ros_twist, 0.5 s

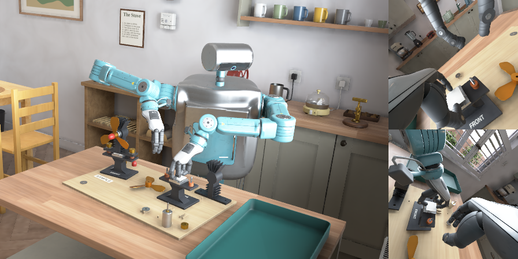R 499 -200 192, 0 -1 -100, 91 42 0, 27, tips 15 26 124, 21 68 125, 4 67 125. L 537 -102 97, -4 -9 -100, -87 50 0, 22, tips 16 -21 107, 17 -71 108, 6 -45 64. Base. Camera 1917 53 707, -95 -8 -29, -10 99 7

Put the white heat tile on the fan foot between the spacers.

right_twist: {linear: {x: 0.000, y: 0.000, z: 0.000}, angular: {x: 0.00, y: 0.00, z: 0.00}}
right_gripper: {position: 0.027}
right_thumb: {thumb_x: 0.000, thumb_y: 0.000, thumb_z: 0.000}
right_index: {index_x: 0.000, index_y: 0.000, index_z: 0.000}
right_middle: {middle_x: 0.000, middle_y: 0.000, middle_z: 0.000}
left_twist: {linear: {x: 0.000, y: 0.000, z: 0.000}, angular: {x: 0.00, y: 0.00, z: 0.00}}
left_gripper: {position: 0.023}
left_thumb: {thumb_x: 0.000, thumb_y: 0.008, thumb_z: 0.003}
left_index: {index_x: -0.002, index_y: -0.012, index_z: 0.004}
left_middle: {middle_x: 0.000, middle_y: 0.000, middle_z: 0.000}
cmd_vel: {linear: {x: 0.000, y: 0.000}, angular: {z: 0.000}}
